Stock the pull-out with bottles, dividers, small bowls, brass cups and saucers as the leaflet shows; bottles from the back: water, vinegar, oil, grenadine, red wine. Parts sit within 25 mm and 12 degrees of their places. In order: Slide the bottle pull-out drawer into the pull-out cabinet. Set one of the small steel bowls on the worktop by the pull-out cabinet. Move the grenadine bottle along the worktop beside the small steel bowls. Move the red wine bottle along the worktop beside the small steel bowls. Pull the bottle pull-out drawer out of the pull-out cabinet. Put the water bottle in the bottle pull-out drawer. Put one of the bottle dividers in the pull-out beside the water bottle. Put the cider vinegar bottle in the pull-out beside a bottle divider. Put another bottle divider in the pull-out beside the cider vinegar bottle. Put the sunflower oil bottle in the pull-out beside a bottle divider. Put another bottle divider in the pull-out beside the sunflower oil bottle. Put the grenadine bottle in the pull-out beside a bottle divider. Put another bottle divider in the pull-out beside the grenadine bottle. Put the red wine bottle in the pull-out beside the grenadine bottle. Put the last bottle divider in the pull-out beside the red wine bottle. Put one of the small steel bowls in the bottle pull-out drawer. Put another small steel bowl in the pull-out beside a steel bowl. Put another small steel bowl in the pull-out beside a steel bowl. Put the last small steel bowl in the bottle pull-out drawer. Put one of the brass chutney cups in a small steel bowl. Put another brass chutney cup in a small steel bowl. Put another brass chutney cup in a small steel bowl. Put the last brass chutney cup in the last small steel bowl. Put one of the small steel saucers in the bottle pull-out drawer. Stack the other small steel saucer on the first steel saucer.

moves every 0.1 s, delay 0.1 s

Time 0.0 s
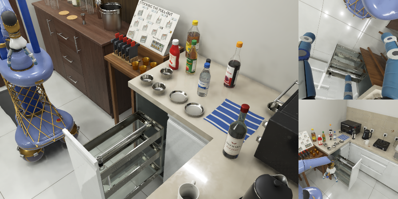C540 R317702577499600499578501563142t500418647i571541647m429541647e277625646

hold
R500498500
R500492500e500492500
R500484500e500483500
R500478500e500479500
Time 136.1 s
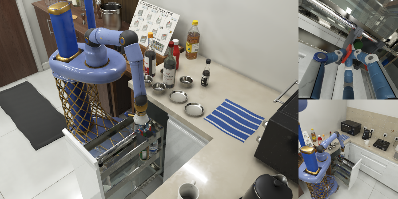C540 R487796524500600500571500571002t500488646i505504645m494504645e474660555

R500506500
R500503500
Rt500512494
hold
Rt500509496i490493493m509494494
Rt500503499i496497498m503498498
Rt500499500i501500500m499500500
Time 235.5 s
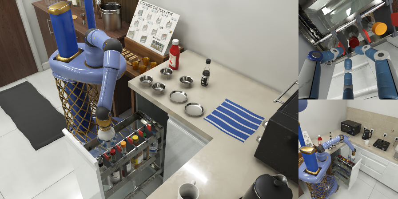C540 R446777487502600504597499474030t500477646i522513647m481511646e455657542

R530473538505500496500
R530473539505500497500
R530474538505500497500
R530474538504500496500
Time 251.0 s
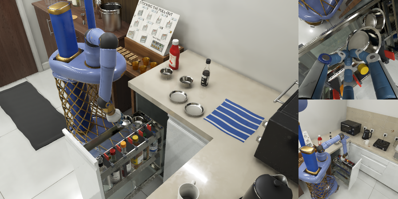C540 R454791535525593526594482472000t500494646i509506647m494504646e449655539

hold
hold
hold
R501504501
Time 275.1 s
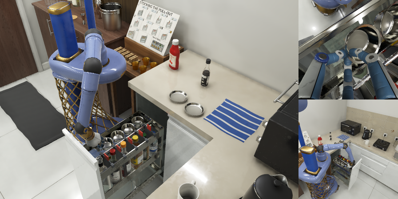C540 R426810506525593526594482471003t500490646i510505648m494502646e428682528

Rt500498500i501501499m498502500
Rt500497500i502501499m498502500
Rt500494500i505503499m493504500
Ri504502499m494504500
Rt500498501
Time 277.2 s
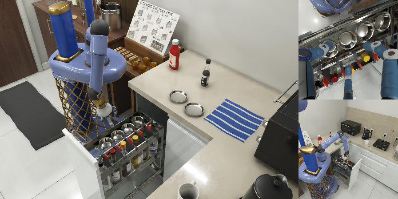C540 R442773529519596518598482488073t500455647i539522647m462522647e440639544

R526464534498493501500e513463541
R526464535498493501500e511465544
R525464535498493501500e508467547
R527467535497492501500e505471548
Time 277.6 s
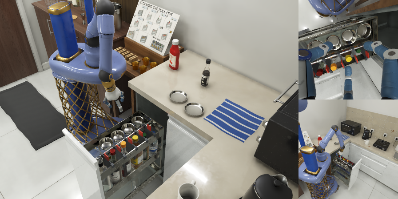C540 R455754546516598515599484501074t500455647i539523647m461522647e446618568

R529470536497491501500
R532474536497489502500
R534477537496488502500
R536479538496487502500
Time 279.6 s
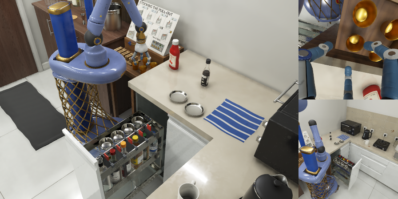C540 R486744639500600499587500550074t500455647i539523647m461522647e449609632

R498516509
R499509503
hold
hold
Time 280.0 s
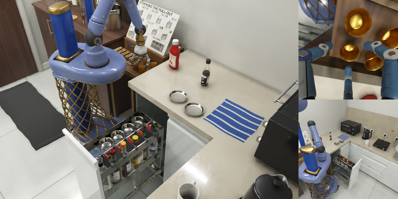C540 R486748642500600500587500550074t500455647i539523647m461522647e453612635

hold
R505505498
R509512497t500503500i498499500m502499500
R509516497t500509500i493496500m507496500
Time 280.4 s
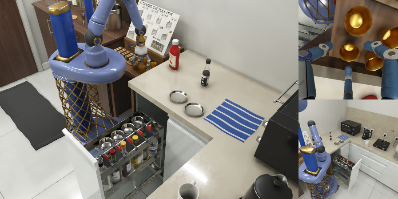C540 R488751641500600500587500550073t500456647i539522647m462522647e456614635

R506517497t500512500i490494500m510494500
R504511498t500513500i490494500m511494500
Rt500506500i491495500m506497500
Rt500502499i498499499m501499499
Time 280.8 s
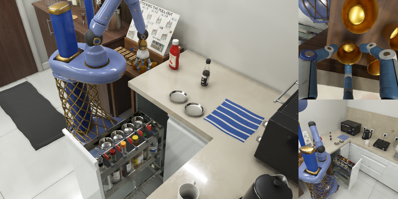C540 R490756640500600500587500550052t500467647i531518647m470517647e461617635

Rt500505498i494497498m506496498
Rt500508498i491495497m510494497
Rt500507498
Rm509495497
hold
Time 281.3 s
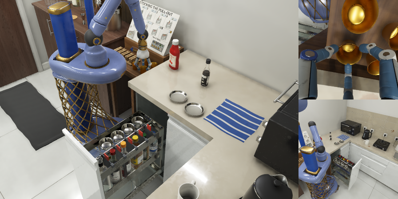C540 R490756641500600500587500550051t500468647i530518647m471517647e461617635

R500499500
R500495500
R500488500
R500477500500498500500
R500467499500497500500
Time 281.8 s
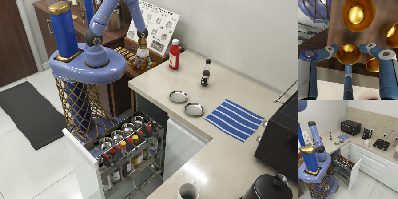C540 R489752641500600500587500550051t500468647i530518647m471517646e459615635

R501460496500496500500
R503459490500495500500
R507466479501496500500
R511476468501497499500
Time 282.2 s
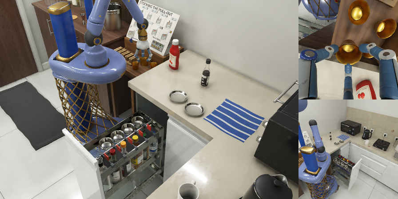C540 R490735637501600501583499556051t500468647i530517647m471517646e445607628

R515486458500497499500
R516492453500497500500
R515494450500498500500
R513495448500498499500
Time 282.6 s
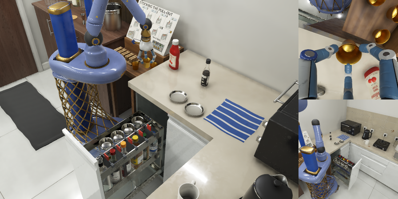C540 R496729619501600503581497559051t500468647i530518647m471517646e442605619

R507497448
R502498448499499499500
R496499447e505501488
R491499447e504501488
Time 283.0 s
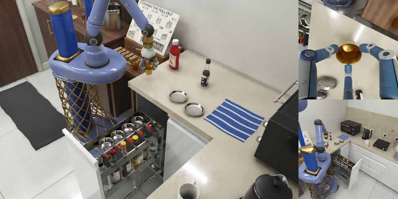C540 R498728592503600503579496561051t500468647i530517647m471517646e446605611

R488500449
R485501450500499500500
R479502454i492494497m508496498
R473504458500499499500
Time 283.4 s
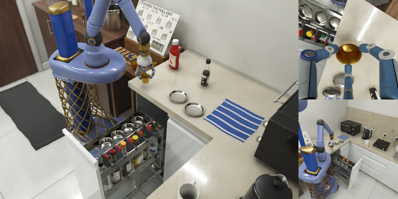C540 R492728573503600504579495562051t500468647i530517647m471517646e447606606

R468508463500498499500
R467513468
R473521476499498500500
R481530485499498499500
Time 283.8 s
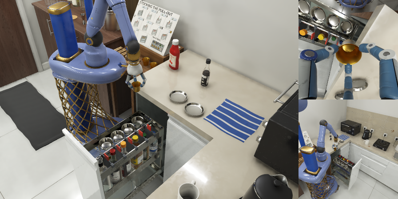C540 R478733558504600505577494564051t500467647i530517646m471517646e446606597

R491540493500498499500
R498548500501498499500e529524469
R502552503500498499500e527529464
R503553504500498499500
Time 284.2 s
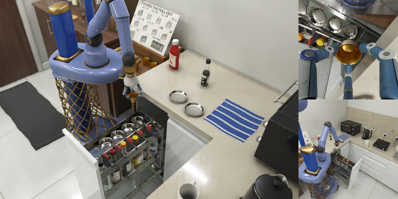C540 R475752556505600506575492566051t500467647i530517646m471517646e455614585

R503552504500498499500
R504551505500498499500
R504548505500498498500
R504544504500498498500
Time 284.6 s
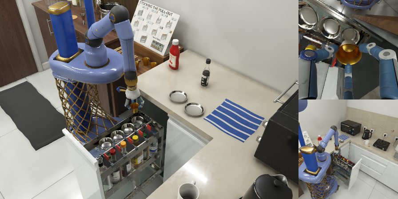C540 R476775558505600506572492569051t500467647i530517646m471517646e462630566

R503533503
R503522502
R502511501500500499500
Rt500507498i491496498m508495498
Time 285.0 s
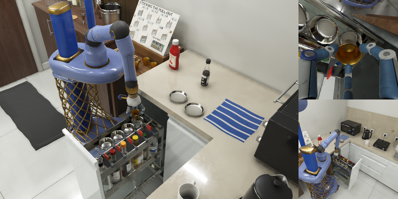C540 R478788558506600507571491570051t500467647i530517646m471517646e463645553

hold
hold
R500503500
R500508501
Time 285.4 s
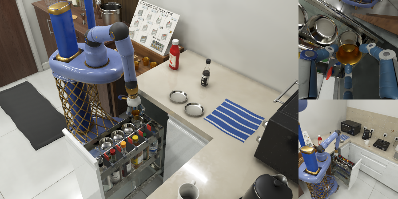C540 R478789559507600507571490570051t500468647i530518646m470517647e462646552

R502514501
R503518502
R502521503
R502522502
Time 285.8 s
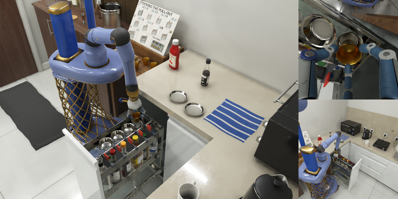C540 R479797559507600507571490570051t500468647i530518646m470517647e464654548

R502519502
R502514501
R501508501
hold
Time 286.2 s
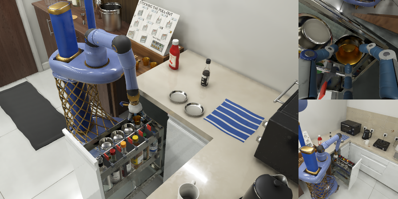C540 R479803560507600507571490570051t500468647i530518646m470517647e465661547

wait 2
Rt500503499i496497499m504498499
R500499500t500499500i499500500m501500500
Ri501501500m499500500
Rt500499500i501501500m499501500
Rt500498500i502501500m498501500
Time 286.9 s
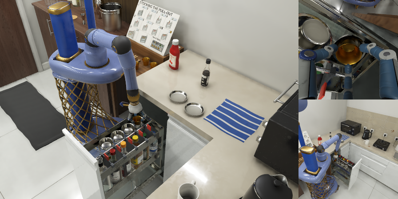C540 R479803560507600507571490570054t500466647i531518647m469518647e465661546

Rt500497500i502501500m498501500
Rt500491500i507504500m493504500
Rt500491500i507504500m493504500
hold
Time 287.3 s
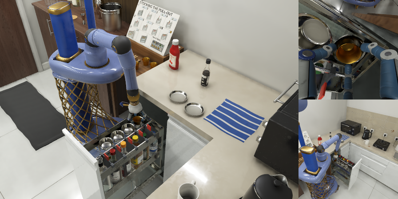C540 R479803560507600507571490570061t500462647i534520647m466519647e465661546

Ri502501500
hold
hold
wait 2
R500495499
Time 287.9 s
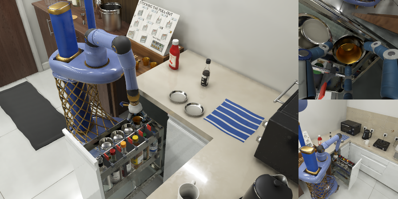C540 R479803560507600507571490570073t500456647i539523647m461522647e465661546

R499489499
R497481497
R494473492
R487467486500501500500
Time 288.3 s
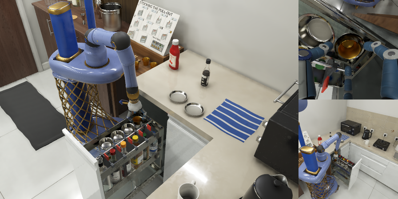C540 R478795558507600506571490570073t500456647i539523647m461522647e463653548

R482465480501502500500
R477466473501502501500
R473467469501502501500
R471467467500502500500e480472510
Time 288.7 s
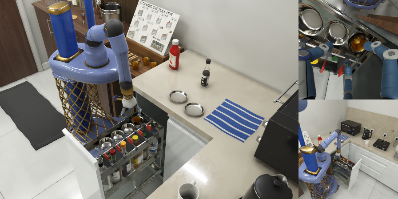C540 R470782549507600507573490568073t500455647i539523647m461522647e456641551

R471468467500502500500e483474512
R472468467500503501500
R473468469501503501500
R480470480501503501500
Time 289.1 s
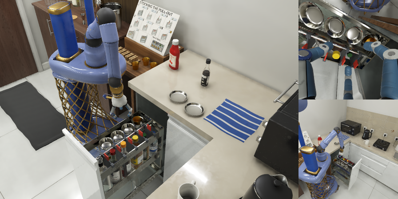C540 R455766533508599507576490564073t500455647i539523647m461522647e445627557

R489472493500503501500
R502475511499504501500
R512477527499504502500
R520479537500504502500
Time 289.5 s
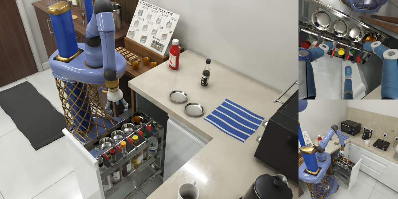C540 R454755535507600506579491560073t500455647i539523647m461522647e444621563

R524480542500505502500
R525480544500505501500
R525480545500504501500
R524480545500504501500
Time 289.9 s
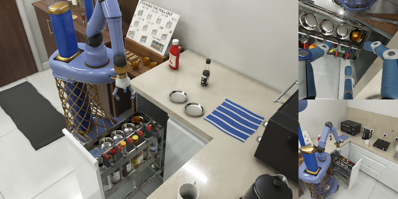C540 R465746554505600504583493555073t500455647i539523647m461522647e447612581

R525480545500505501500
R525480545500505501500
R525480545501505501500
R524480544501505501500
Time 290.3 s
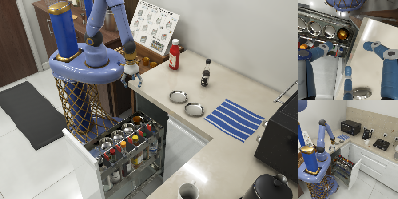C540 R476737573504600503587495549073t500455647i539523647m461522647e445606599

R524479544500504501500
R525479545500504501500
R525480545500505501500
R525480545501505501500
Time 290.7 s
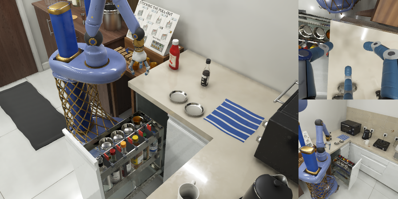C540 R488727595502600501591498541073t500455647i539523647m461522647e437603611

R525480545501505501500
R522482544500505501500
R518486544500505501500
R508495542501504501500
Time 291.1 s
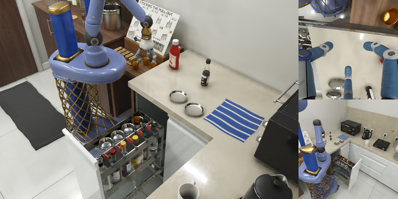C540 R498720614501600500594500534073t500455647i539523647m461522647e437603616

R497504540501503500500
R485514537500503500500e499501513
R474523535e500501514
R470527535501502500500e502502514
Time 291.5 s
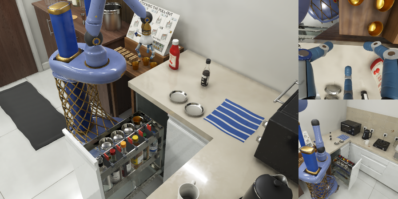C540 R494724629500600500595500530073t500455647i539523647m461522647e438603620

R469527534501502500500
R470525531501502500500
R481516519
hold
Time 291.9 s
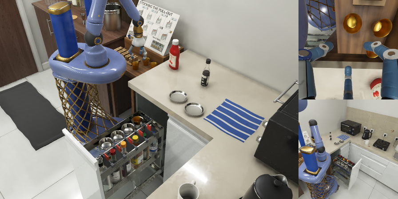C540 R481735644500600500596500528073t500455647i539523647m461522647e439605627

hold
hold
R500500500
hold
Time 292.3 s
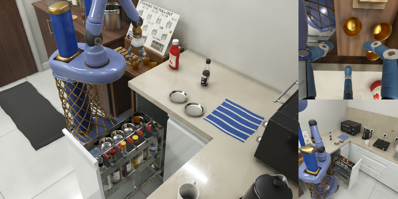C540 R481736644500600501596500528073t500455647i539523647m461522647e440605628

R500501502500502500500
R499502504500505500500
R498504507500509500500
R498507510500513500500
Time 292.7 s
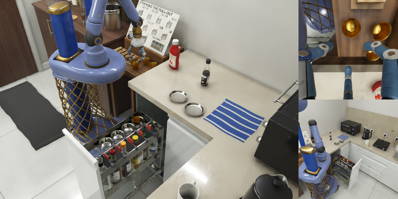C540 R481736645500600500597500522073t500455647i539523647m461522647e440605628

R498508513500516500500
R497509514500518500500
R495509512500518500500
R493510510500518500500
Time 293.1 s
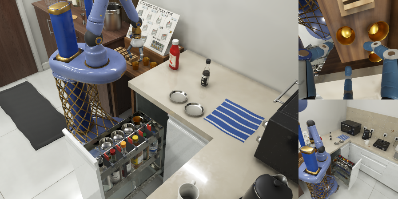C540 R479741652500600500600500494073t500455647i539523647m461522647e442608635

R491513508500517500500
R491515506500514500500
R493514503500509500500
R495511501500505500500
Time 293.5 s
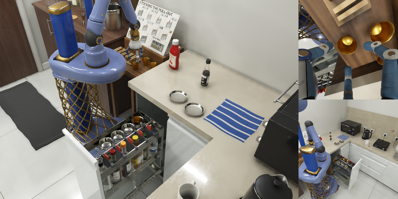C540 R476747654500600499596500473073t500455647i539523647m461522647e445611641

R497506500
hold
hold
R500500500
R500501500
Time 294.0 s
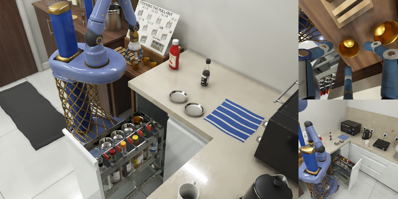C540 R475749654500600499596500471073t500455647i539523647m461522647e446611642

R500505500
R501511500t500503500i498498500m503499500
R501516500t500509500i493496500m508496500
R500516499t500512500i490494500m511494500
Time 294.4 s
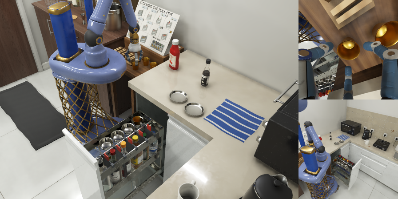C540 R475752655500600499596500472070t500457647i538522647m463522647e448613643

R500510499t500512500i489494500m511493500
Rt500502499i498499499m502498499
R500500500t500504498i495497498m505497498
Rt500506498i492495497m508495497
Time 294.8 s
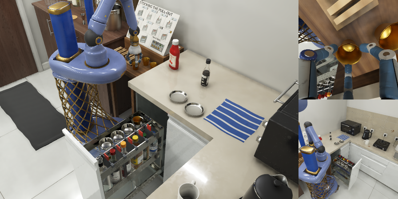C540 R475756654500600499596500472054t500466647i531518647m470517647e452616645

hold
Rm508496498
hold
hold
R501496499
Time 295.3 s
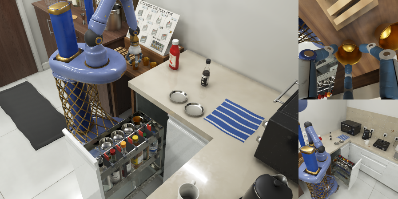C540 R475756654500600500596500472052t500467646i530517646m470517647e453616645

R504491497
R509483492500499500500
R516476487500498500500
R522470481500497500500
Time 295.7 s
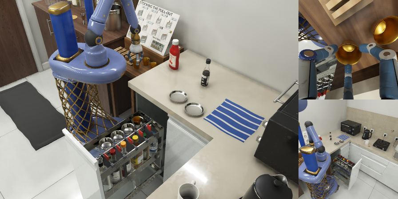C540 R478750652500600500596500473052t500467646i530517646m471517647e450613642

R527467477500496500500
R529466475500495500500
R528467473500495500500
R522472469500495500500
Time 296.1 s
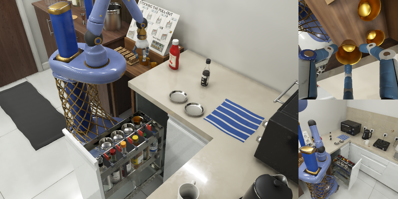C540 R490736642500600501598500479052t500467646i530517646m471517647e445607631

R514477464499494500500
R505483458499492500500
R498489453499491500500
R493492450499491500500
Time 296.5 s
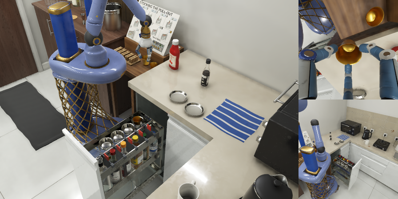C540 R494727624500600501599500489052t500467646i530517646m471517647e441604622

R491494449499491500500
R490495449499491500500
R490495449500491500500
R490494448499491500500
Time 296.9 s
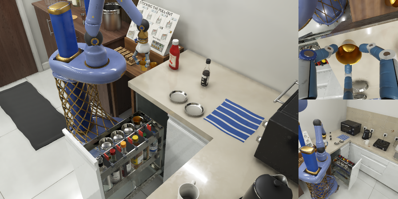C540 R490724602500600501600500503052t500467646i530517646m471517647e436602614

R490495448499491500500
R489499451499491500500
R489505453499491500500
R487514457499492501500e520505493
